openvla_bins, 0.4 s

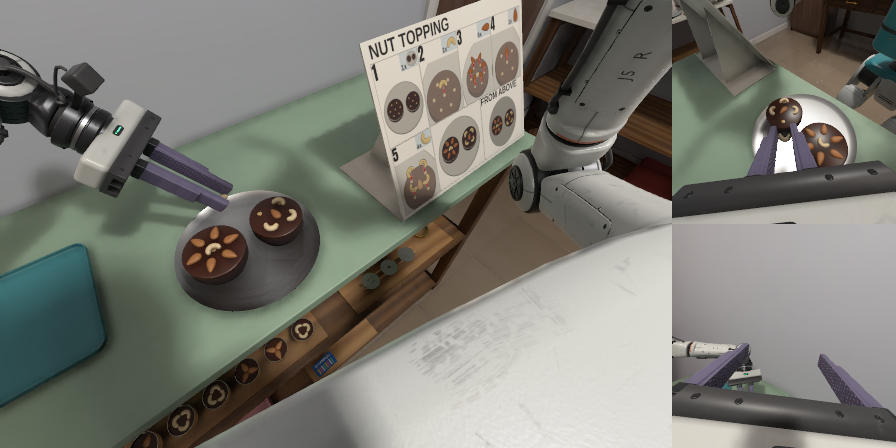R -28 -256 211, -89 -31 32, 44 -74 51, 128. L -186 -47 474, 71 41 57, 3 80 -60, 24. Camera 443, 0 -60 -80

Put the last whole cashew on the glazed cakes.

128 128 128 128 128 128 255 132 129 132 128 128 128 42
